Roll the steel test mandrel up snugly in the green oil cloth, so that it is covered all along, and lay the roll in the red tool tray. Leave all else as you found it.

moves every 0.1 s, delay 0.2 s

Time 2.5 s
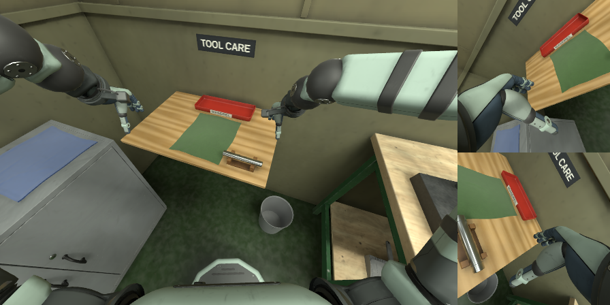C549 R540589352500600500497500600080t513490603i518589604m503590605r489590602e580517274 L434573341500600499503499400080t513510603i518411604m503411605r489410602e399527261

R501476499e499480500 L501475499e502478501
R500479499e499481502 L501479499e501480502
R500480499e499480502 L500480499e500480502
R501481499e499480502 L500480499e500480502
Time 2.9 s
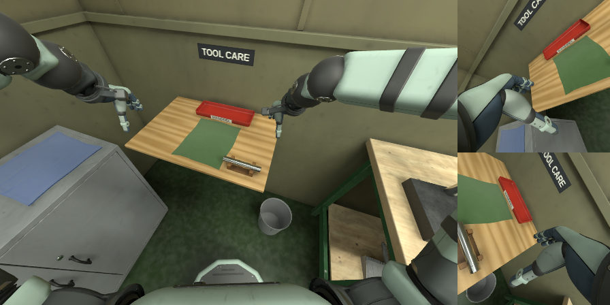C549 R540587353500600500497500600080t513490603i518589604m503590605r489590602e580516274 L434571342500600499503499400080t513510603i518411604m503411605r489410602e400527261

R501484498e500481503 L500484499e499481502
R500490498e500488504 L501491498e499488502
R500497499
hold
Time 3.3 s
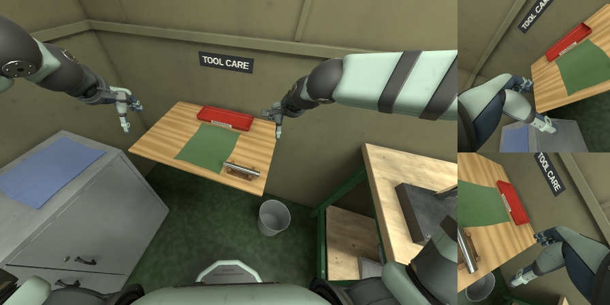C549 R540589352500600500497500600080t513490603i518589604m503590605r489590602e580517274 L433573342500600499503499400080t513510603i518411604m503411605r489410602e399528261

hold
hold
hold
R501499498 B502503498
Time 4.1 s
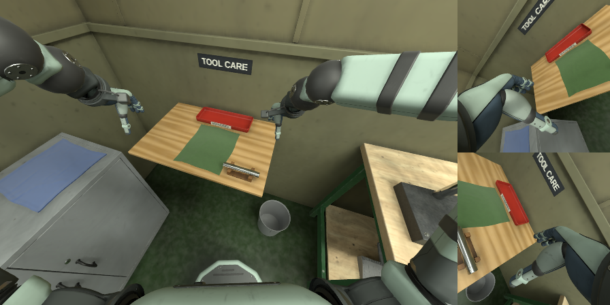C549 R540589353499600500497500600080t513490603i518589604m503590605r489590602e578517276 L433573342499600499503499400080t513510603i518411604m503411605r489410602e397528262

B524542470
B528547467
B531552464
B533555461
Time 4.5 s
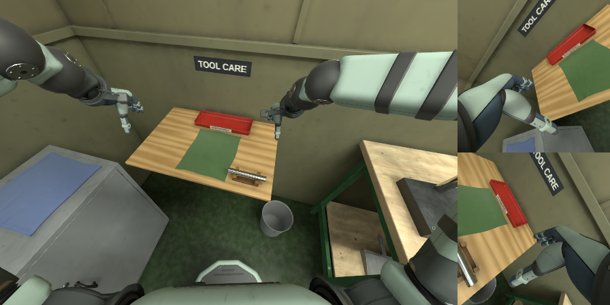C549 R540589353500600499497501600080t513490603i518589604m503590605r489590602e582517275 L433573342500600499503499400080t513510603i518411604m503411605r489410602e401528259

B534557459
B535558458
B534557459
B532555461
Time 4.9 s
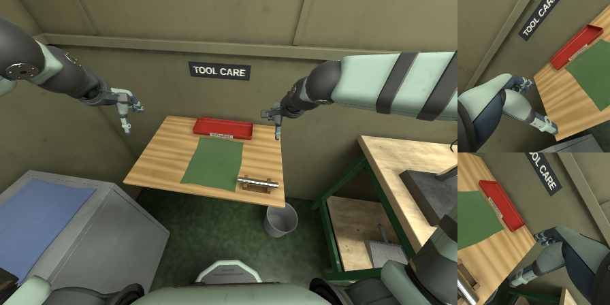C549 R540589353500600500497500600080t513490603i518589604m503590605r489590602e580517275 L434573342500600499503499400080t513510603i518411604m503411605r489410602e399528262

B530552464
B528547466
B524541470
B520535475
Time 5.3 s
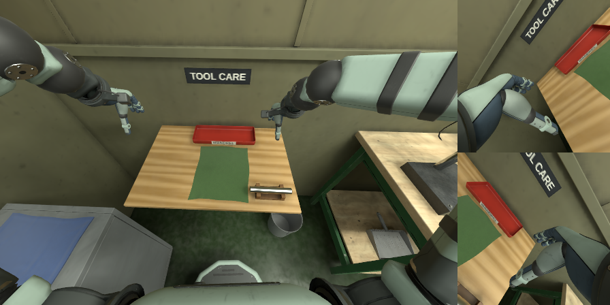C549 R540589352500600500497500600080t513490603i518589604m503590605r489590602e581517274 L434573341500600499503499400080t513510603i518411604m503411605r489410602e400528261

B516527481
B511518487
B506510493
hold
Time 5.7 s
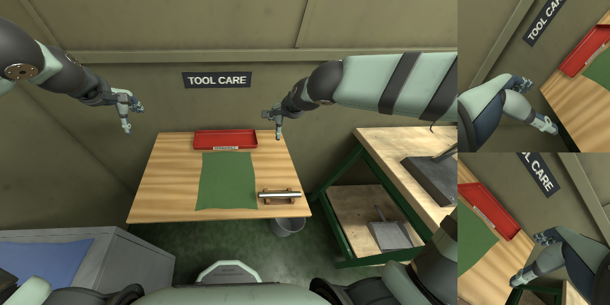C550 R541589352500600499497501600080t513490603i518589604m503590605r489590602e582517274 L434573341500600499503499400080t513510603i518411604m503411605r489410602e401528260

hold
hold
hold
L498501501
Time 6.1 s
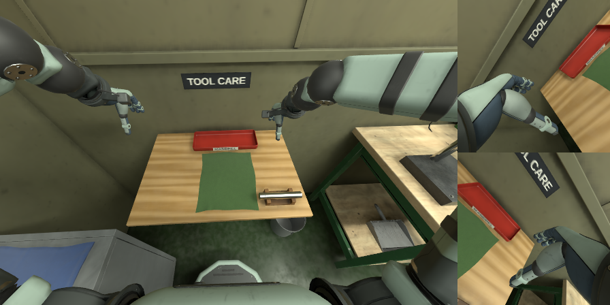C549 R540589352500600500497500600080t513490603i518589604m503590605r489590602e580517275 L434573341499600499503499400080t513510603i518411604m503411605r489410602e399528261

hold
hold
hold
hold
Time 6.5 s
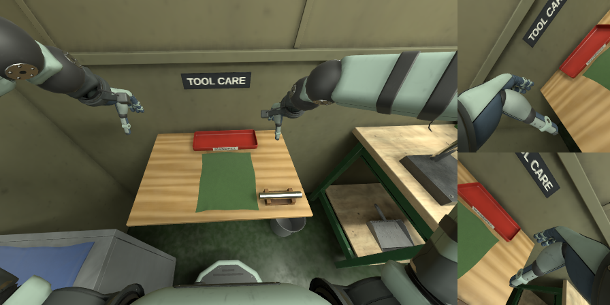C549 R540589352500600499497501600080t513490603i518589604m503590605r489590602e581517275 L434573342500600499503499400080t513510603i518411604m503411605r489410602e399528261

R505511488499499500500t500503501i500497501m500497500r500497500 L508516493t500497501i500503501m500503500r500504500
R508524478498498500500t500507501i500493501m500493500r500493500 L514534488500501500500t500494501i500507501m500507500r500507500
R510530473498497500500t500510501i500490501m500490500r500490500 L517543485t500490501i500510501m500510500r500510500
R512532470497496500500t500511500i500490500m500489500r500490500 L519545484500501500500t500489500i500510500m500511500r500510500
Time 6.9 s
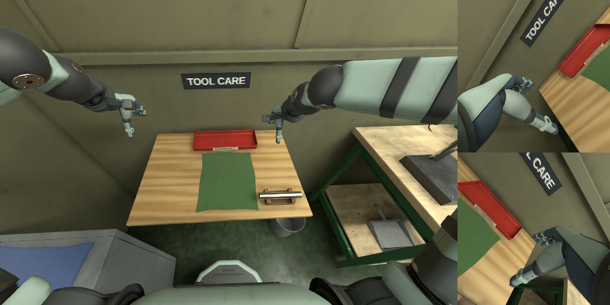C549 R542594348500600498495502600080t513493604i518585605m503587605r490586602e583518274 L436581339500600499502499400080t513508604i518415605m503414605r490414602e398530262

R512533469497496500500t500510500i500490500m500489500r500490500 L520545484501502500500t500489500i500510500m500511500r500511500
R512534469497497500500t500504500i500499500m500497500r500494500 L520546484t500495500i500502500m500502500r500506500
R511534469497497500500t500512500i500494500m500496500r500494500 L520547484500501500500t501481499i500511500m500506500r500504500e503512520
R511534469497497500500t500502500i500499500m500499500r500499500 L520547484500501500500t500498500i500502500m500502500
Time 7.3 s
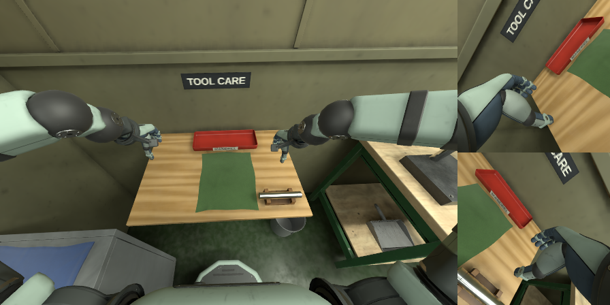C549 R546607337500600495490505599057t513504605i518574606m503575605r490575602e590520273 L443598334499600500500500400057t513496605i518426606m503425605r490425602e396533264

R511534471497497500500t500503500i500497500m500495500r500497500 L519546484500502500500t500490500i500505500m500504500
R511535472497496500500t500507500i500497500m500497500 L519547483t499507500i500497500m500501500
R508535477496497500500t501523496i500488499m500494499e514521510 L518545484500501499500
R506534483496499500500t500499500i500499500m500499500e509522515 L518543484501501499500t500506500
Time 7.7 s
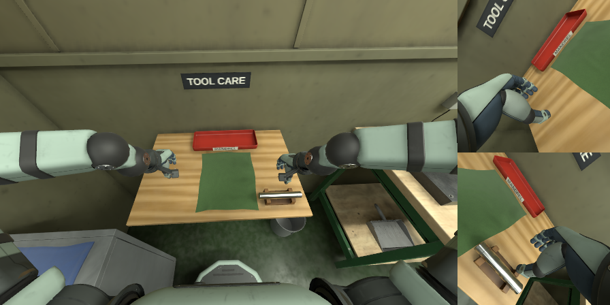C549 R551622324500600490486510599050t513509605i518572606m503572605r490572602e597526273 L452619327499600500498500400044t513487605i518431606m503428605r490427602e399538274

R503531491499500500500i500502500 L515538486
R501526496502500500500 L512530490500501500500
R500515498 L507517493
L502505496
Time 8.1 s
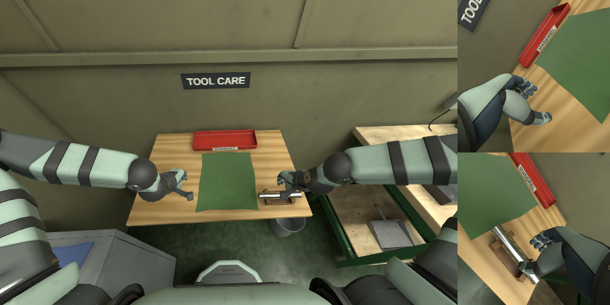C549 R553638318500599488484512598045t513511605i518569606m503570605r490570602e601537280 L459638320500600500497500400051t513493605i518428606m504429605r490428602e409546289

R499499498
hold
hold
hold
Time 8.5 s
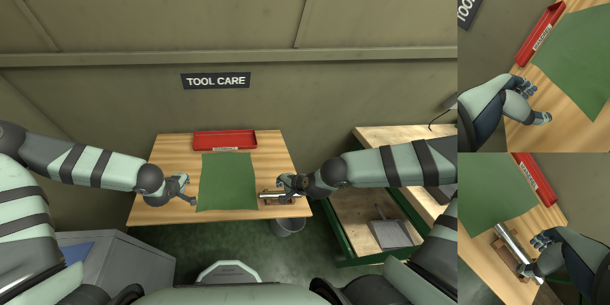C549 R553639318500599488484512598047t513510605i518570605m503570605r490570602e601537281 L460640320500600500496500400051t513493605i518428606m504429605r490428602e410546290

R500510501501501500500t500504500i500497500m500496500r500497500
R500519501t500505500i500495500m500495500r500495500
R500522500501502500500t500505500i500495500m500495500r500495500
R501520499t500504500i500495500m500495500r500495500
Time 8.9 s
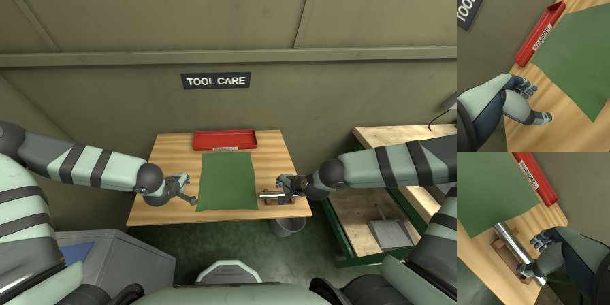C549 R553642318500599489485511598044t513511605i518568605m503568605r490569602e601539282 L460640320500600500496500400051t513493605i518428606m504429605r490428602e410546290

R500513499t500504500i500495500m500495500r500495500
R500506499t500504500i500494500m500495500r500495500
Rt500505500i500494500m500495500r500495500
Rt500505500i500494500m500495500r500495500
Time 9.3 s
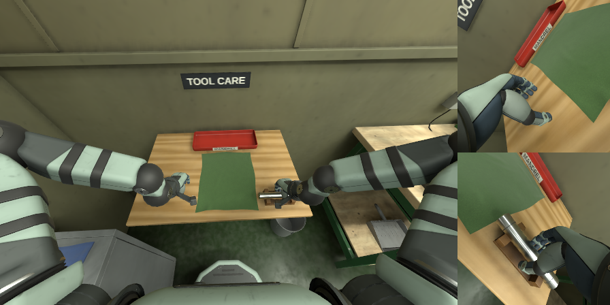C549 R553649318500599490486510599032t513516605i518562606m503562605r490563602e600545287 L460640320500600500496500400051t513493605i518428606m504429605r490428602e410546290

Rt500505500i500499500m500495500r500495500
Rt500505500m500500499r500495500
Rt500503499r500495500
Rt500509497i500491498m500496499r500498499
